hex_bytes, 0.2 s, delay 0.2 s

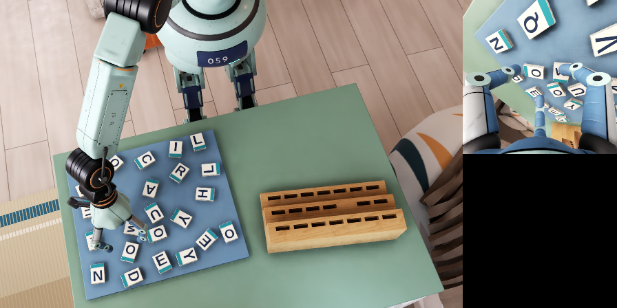R -259 1234 337, 11 95 -30, 68 14 72, 69, tips 0 -42 145, 37 21 145, -37 21 145. Base. Camera 1291, 0 91 41, 100 0 0

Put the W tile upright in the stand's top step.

8348A081268382F7C0A878007DE8387E27F67F381E7F27F3800800800
